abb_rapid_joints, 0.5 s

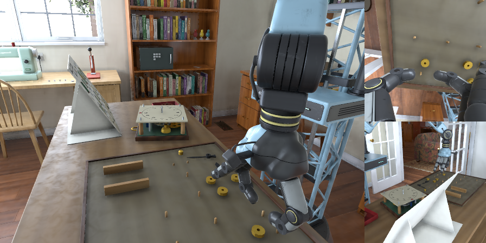R joints -34 39 4 95 -3 46 132, 613 421 72, -1 0 -100, -5 -100 0, 38, tips 0 -33 158, 30 122 159, 0 28 160, -30 123 159. Torso joints 475. Base. Camera 912 663 396, -42 -83 -38, -89 45 2
MoveAbsJ [-33.6,39.4,4.2,95.4,-3.0,46.2,131.8], vmax, fine, tool0;
g_MoveTo 37.7;
Set_thumb [0.0,-33.1,158.5];
Set_index [30.3,122.4,159.1];
Set_middle [0.0,27.9,160.0];
Set_ring [-30.3,122.8,158.8];
Set_torso [475.5];
Set_base [0.0,0.0,0.0];

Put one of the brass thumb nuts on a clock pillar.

MoveAbsJ [-33.7,40.6,4.0,96.1,-3.0,43.8,131.6], vmax, fine, tool0;
g_MoveTo 35.8;
Set_thumb [0.0,-30.6,157.6];
Set_index [30.3,125.5,156.0];
Set_middle [0.0,28.1,160.2];
Set_ring [-30.3,125.5,156.1];
